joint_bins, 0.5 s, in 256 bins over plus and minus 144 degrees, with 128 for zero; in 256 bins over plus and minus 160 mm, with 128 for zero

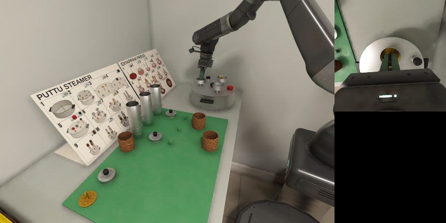R joints 19 53 58 5 62 -35, 663 -264 137, 13 3 -99, 23 -97 0, 7. Torso joints 457. Base. Camera 254 604 468, 53 -68 -50, -80 -59 -4

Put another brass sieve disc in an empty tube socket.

128 128 128 128 128 128 55 128 128 128 128
